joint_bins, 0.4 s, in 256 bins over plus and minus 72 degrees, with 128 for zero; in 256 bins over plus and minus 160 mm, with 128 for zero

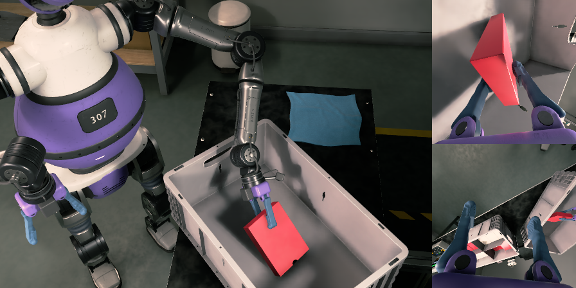R joints 94 41 -67 87 92 -115 48, 520 -260 496, 0 0 -100, 0 100 0, 100. L joints 66 42 -104 81 19 -27 0, 634 247 116, 71 -18 -68, 70 7 71, 31. Torso joints 305. Camera 1204 -295 1396, -54 36 -76, 61 79 -5

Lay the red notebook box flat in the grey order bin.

128 128 128 128 128 128 128 255 124 125 126 122 133 132 127 223 128
